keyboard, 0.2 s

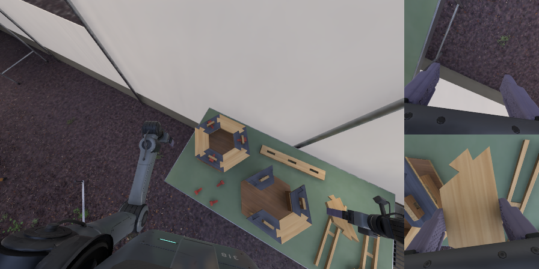R 613 685 -122, -5 100 5, 95 6 -30, 81. L -230 779 245, 0 100 0, -98 0 20, 94. Base. Camera 1655, 0 93 36, 100 0 0

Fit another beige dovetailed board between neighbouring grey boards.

R> a37 r20 w31 i4 q16 j2 x13
